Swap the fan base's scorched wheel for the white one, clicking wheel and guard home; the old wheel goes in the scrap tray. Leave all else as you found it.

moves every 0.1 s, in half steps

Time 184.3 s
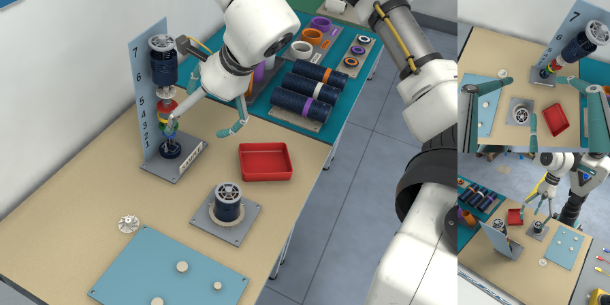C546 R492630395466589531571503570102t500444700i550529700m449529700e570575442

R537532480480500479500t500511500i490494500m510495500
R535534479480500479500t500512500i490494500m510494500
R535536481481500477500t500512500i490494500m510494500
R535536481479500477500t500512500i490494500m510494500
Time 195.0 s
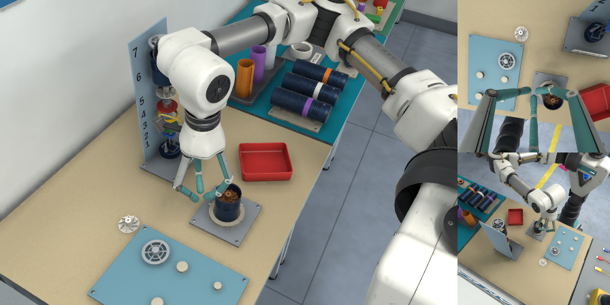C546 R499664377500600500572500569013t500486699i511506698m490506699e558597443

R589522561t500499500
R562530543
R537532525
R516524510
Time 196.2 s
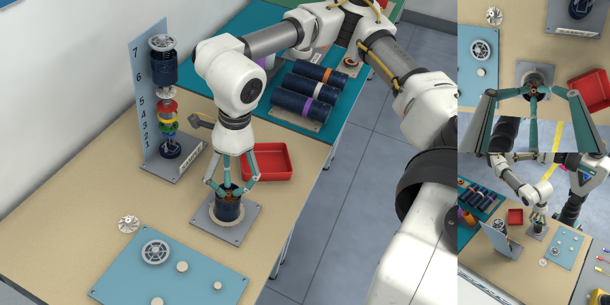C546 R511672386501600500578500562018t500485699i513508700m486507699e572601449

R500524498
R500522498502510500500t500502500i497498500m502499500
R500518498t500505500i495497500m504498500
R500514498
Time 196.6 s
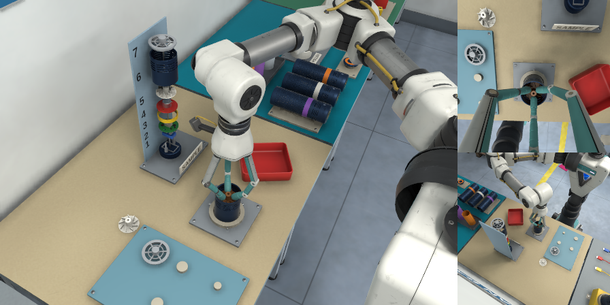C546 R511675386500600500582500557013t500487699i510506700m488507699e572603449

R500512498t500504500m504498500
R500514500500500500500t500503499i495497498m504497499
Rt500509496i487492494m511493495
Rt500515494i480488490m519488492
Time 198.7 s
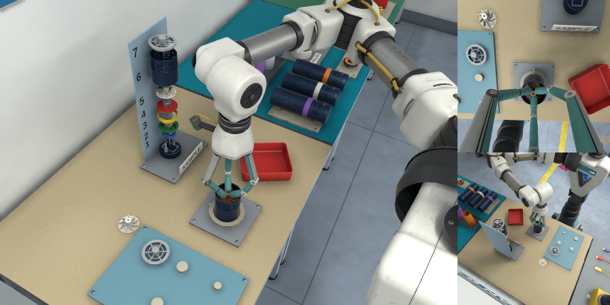C546 R511674386500600500582500557008t500489698i508505699m491506698e573603449

R502468500t500512496i484489492m515491494
R511450517t500511496i485490493m514492494
R524442538t500510497i486490494m513492495
R542450567e591484523
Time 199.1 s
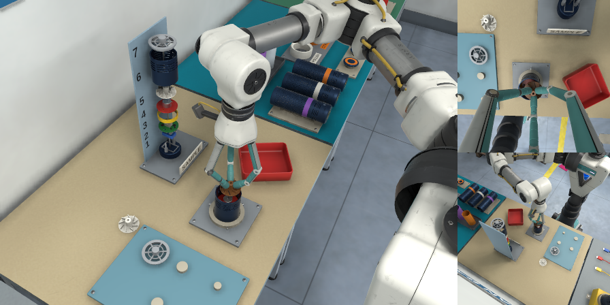C546 R513667390500600500582500557008t500489698i508505699m491506698e575600450

R556466590i487491494m512493495e616492524
R566484607t500510497m512493496e634502522
R569500614m511493496e644512518
R569516614
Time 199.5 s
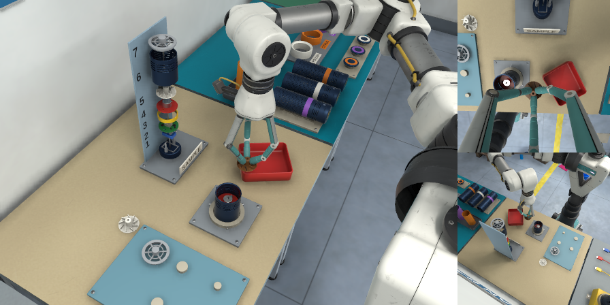C546 R521665404500600500582500557008t500489698i508505699m491506698e594600454

R567530611
R563552602t500509497i488491495
R556574590
R542592567
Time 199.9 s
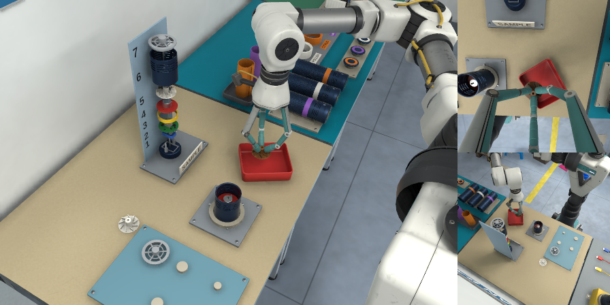C546 R532674422500600500582500557008t500489698i509504699m491506698e613604454

R529600545
R515592524
R508574510
R503552503
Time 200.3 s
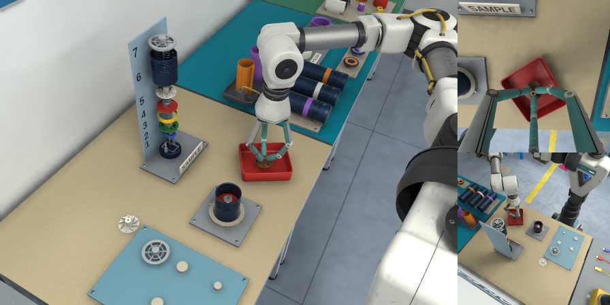C546 R535688427500600500582500557008t500489698i509504699m491506698e619609453

R502534498t500507498i490494496m508495497
R500520498t500502499i497498499m503498499
Rt500499500i501500500m499500500
Rt500499500i501500500m499501500
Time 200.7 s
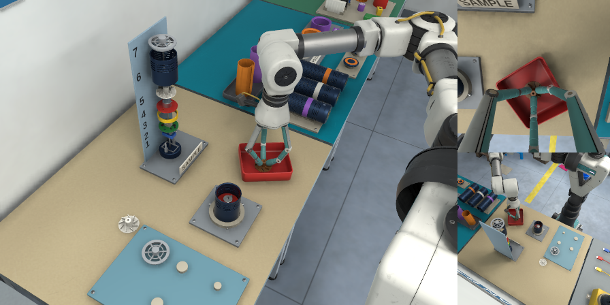C546 R535691427500600500582500557010t500488698i509505700m490506699e619611453

Rt500498500i502501500m498501500
Rt500497500i502501500m498501500
Rt500497500m497502500
Rt500497500
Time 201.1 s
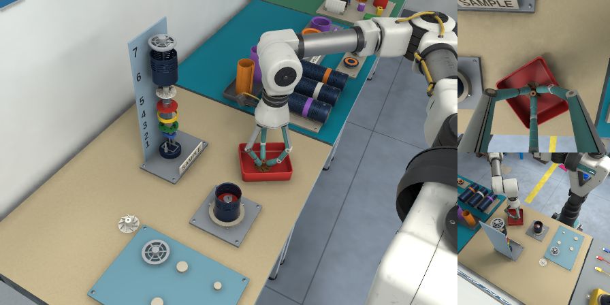C546 R535691427500600500582500557015t500486698i512506700m488507698e619611453

R501500496t500497501m497502501
Rt500497501m497502501
hold
hold
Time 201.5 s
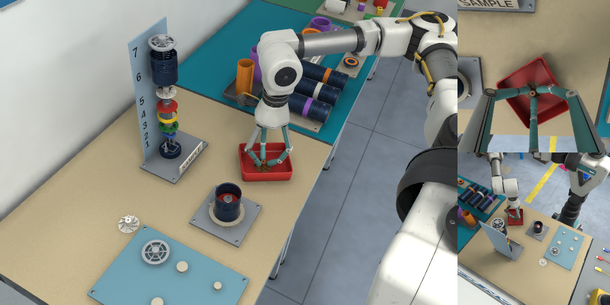C546 R535691427500600500582500557017t500484698i512506700m486508698e619611453

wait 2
R501484496t500497501e506492499
R501464496e504484499
R494430492i501501500m500500501e496474501
R483402486t500501500i503502500
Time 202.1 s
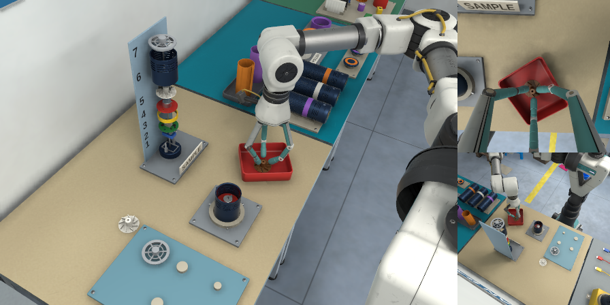C546 R535687427500600500582500557020t500482699i512506700m485509699e619609453

R461388473
R441386460t500499500i503502500m498501500
R418402445500498500500t500499500m498501500
R398422432500496498500
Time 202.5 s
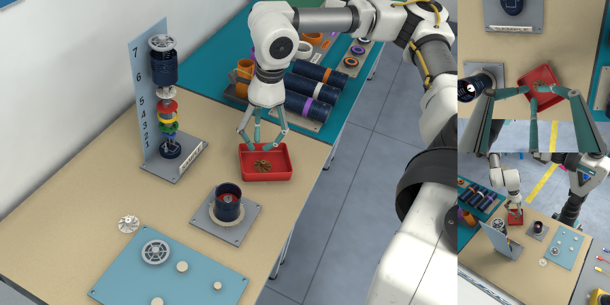C546 R527671422500600500582500557023t500481699i516509700m484509699e609604454

R386448423500494498500e360470495
R379466419500494500500
R377482417500494500500
R375490417500494500500
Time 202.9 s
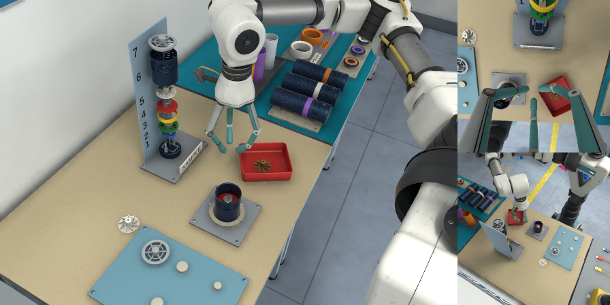C546 R509664411501600500580499560024t500481699i516509700m484509699e586599452

R375496417500494500500
R373498416500494502500
R375498417500494502500
R375500417500494502500e375494437
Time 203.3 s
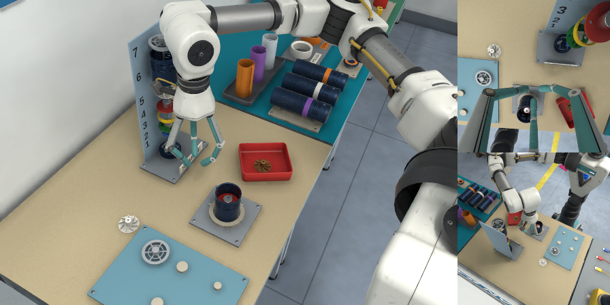C546 R492664400501600500578499562024t500481699i516509700m484509699e563598445

R375504417500494502500
R375512417500492502500
R379526418
R384542423502494502500
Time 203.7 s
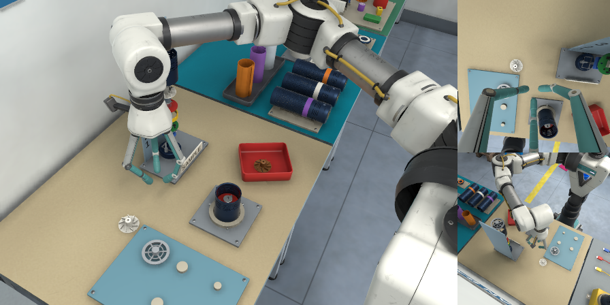C546 R472665388501600499576499565024t500481699i516509700m484509699e544598434

R404564435502494502500
R427578449
R458578468500496502500
R479562483
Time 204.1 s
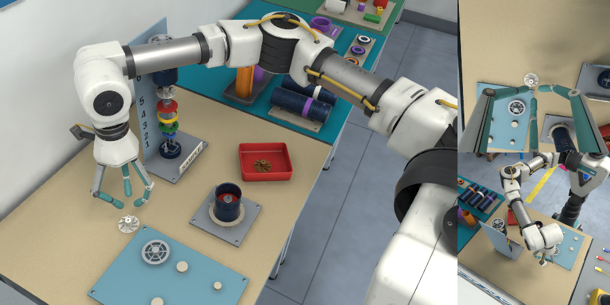C546 R457675378501600500574499567024t500481699i516509700m484509699e532604423

R494538492
hold
hold
R500502498
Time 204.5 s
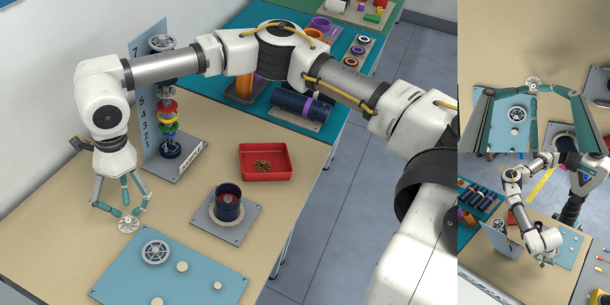C546 R456681377501600499574500568024t500481699i516509700m484509699e532606423

hold
hold
hold
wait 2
R499512496502500500500m501500500
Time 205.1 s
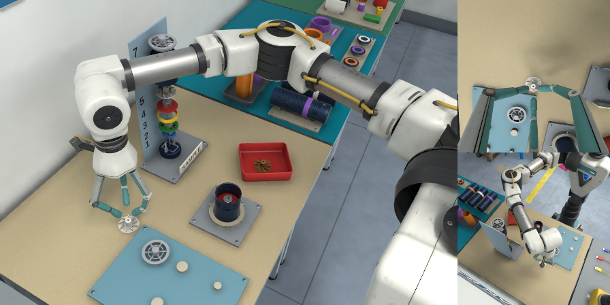C546 R456682377501600499574500567024t500481699i516509700m484509699e532606423

R499528496
R497544495
R498552498502500500500
R498546500
